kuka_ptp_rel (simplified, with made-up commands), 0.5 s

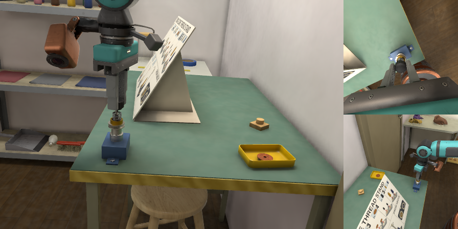R joints 0 5 99 0 76 -168, 701 0 120, 1 0 -100, -21 -98 0, 29. Camera 832 -602 335, -2 93 -36, 100 5 7

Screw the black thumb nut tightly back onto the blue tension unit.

PTP_REL {A1 0.03, A2 0.03, A3 0.11, A4 0.00, A5 -0.14, A6 -0.03}
GRIP(0.1)
